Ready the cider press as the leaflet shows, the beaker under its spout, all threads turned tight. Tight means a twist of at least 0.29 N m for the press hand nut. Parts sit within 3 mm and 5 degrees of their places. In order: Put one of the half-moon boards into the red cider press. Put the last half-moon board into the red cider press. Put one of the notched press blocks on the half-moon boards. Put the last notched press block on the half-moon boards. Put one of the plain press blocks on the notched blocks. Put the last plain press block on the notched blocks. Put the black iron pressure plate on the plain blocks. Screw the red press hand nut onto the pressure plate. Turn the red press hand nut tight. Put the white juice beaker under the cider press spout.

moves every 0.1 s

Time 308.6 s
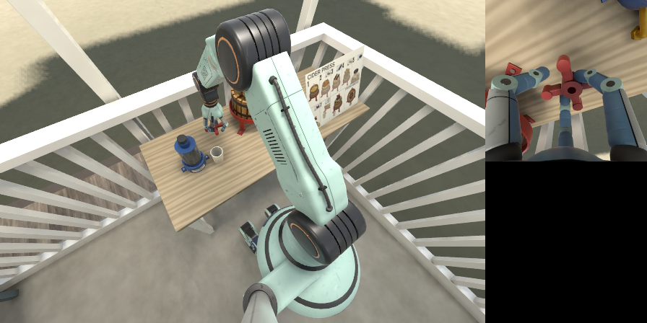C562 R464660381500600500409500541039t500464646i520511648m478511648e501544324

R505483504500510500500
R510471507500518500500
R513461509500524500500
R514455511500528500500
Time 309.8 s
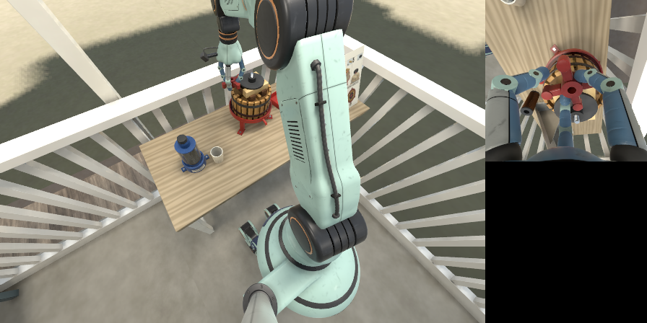C562 R488610400500600500519501598039t500464646i520511648m478511648e517532319

R534473526500538499500
R535480527500537499500
R533488526500534499500
R526495520500526500500
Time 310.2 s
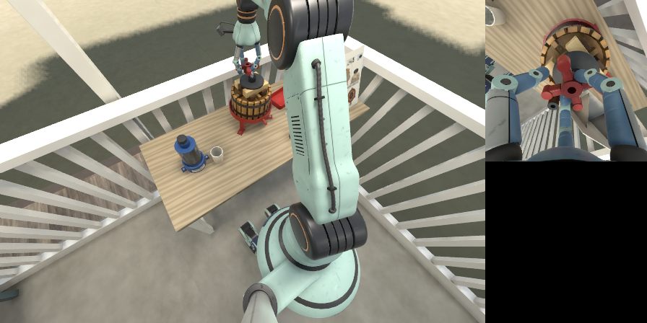C562 R503602411500600499566501575040t500464646i520511648m478511648e522537326

R518499513501517500500
R508500505501508499500
R502499501
hold
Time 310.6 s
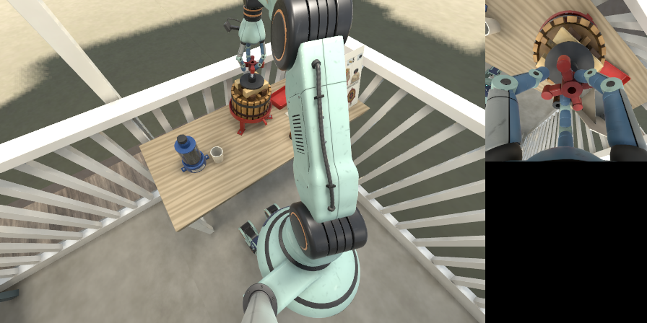C562 R506602414500600499574500567040t500464646i520511648m478511648e524539329

hold
R500502499
R500505499
R501507499
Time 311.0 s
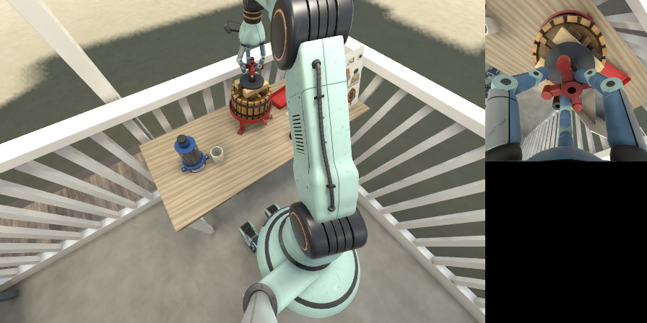C562 R506604414500600500574500567040t500464646i520511648m478511648e524539329

R501507498
R501506498
R500505499
R500504500
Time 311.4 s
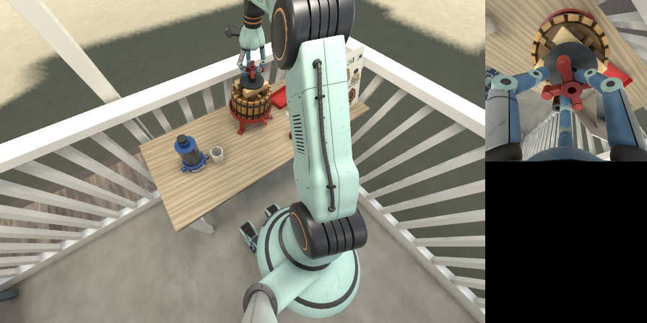C562 R506607413500600500574500567040t500464646i520511648m478511648e524538328

R500504500
R500503500
R500502500500501500500i496500497m506500497
R500502500499502500500i495500497m509500496
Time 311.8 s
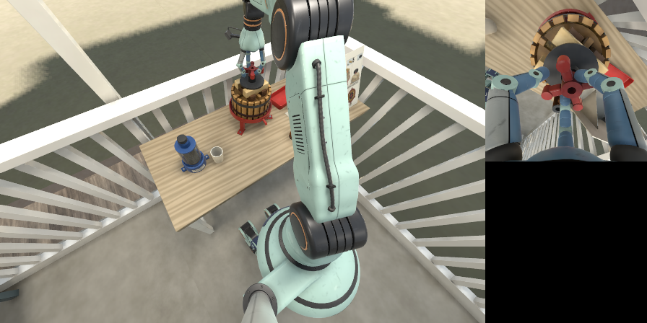C562 R506608413500600500574500567040t500464646i521511648m478511648e524538329

R500502500499506500500i494500496m511501495
R500501501500516500500i490500495m514500494
R499500502500527500500i486500496m517499494
R499500504500536500500i483502496m517498494
